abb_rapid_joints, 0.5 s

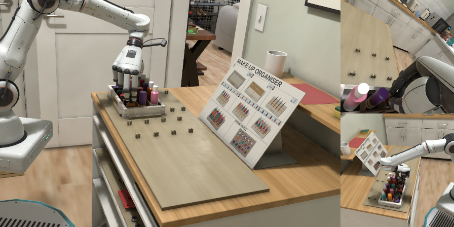R joints -40 22 90 -68 121 96, 495 221 94, -2 -4 -100, -8 -100 4, 6, tips 22 54 177, 34 79 178, 9 82 178, -14 60 80, -31 60 72. Torso joints 361. Camera 702 -1221 668, -3 92 -40, 99 7 8
MoveAbsJ [-40.3,21.6,90.1,-67.9,121.1,96.1], vmax, fine, tool0;
g_MoveTo 5.9;
Set_thumb [22.2,53.7,176.6];
Set_index [33.6,79.5,178.1];
Set_middle [9.1,82.4,177.6];
Set_ring [-14.0,60.4,79.5];
Set_little [-31.2,59.7,72.0];
Set_torso [360.8];

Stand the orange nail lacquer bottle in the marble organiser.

MoveAbsJ [-40.3,21.6,90.1,-67.8,120.9,96.2], vmax, fine, tool0;
g_MoveTo 8.5;
Set_thumb [22.0,52.0,176.9];
Set_index [33.7,81.2,178.2];
Set_middle [9.2,84.0,177.8];
Set_ring [-14.3,60.8,79.3];
Set_little [-30.6,59.7,71.8];
